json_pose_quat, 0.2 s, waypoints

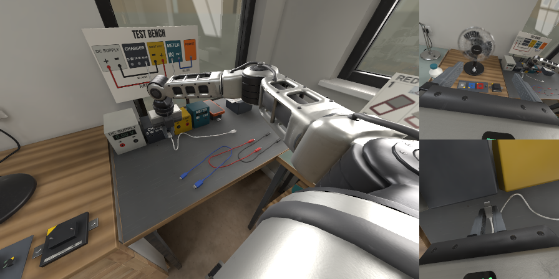R 572 -207 52, 17 -2 -99, -13 -99 0, 16. L 209 368 437, 92 -26 -29, -27 -96 2, 110. Base. Head -39 41. Camera 106 -53 422, 59 -47 -66, -63 -78 0
{"right": {"position": [0.572, -0.207, 0.052], "rotation": [0.006, 0.994, -0.067, 0.085], "gripper": 0.016}, "left": {"position": [0.209, 0.368, 0.437], "rotation": [0.087, 0.797, -0.103, 0.588], "gripper": 0.110}, "base": [0.000, 0.000, 0.000], "head": [-0.675, 0.719]}

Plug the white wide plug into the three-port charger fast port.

{"right": {"position": [0.573, -0.208, 0.051], "rotation": [0.006, 0.994, -0.068, 0.086], "gripper": 0.000}, "head": [-0.673, 0.718]}
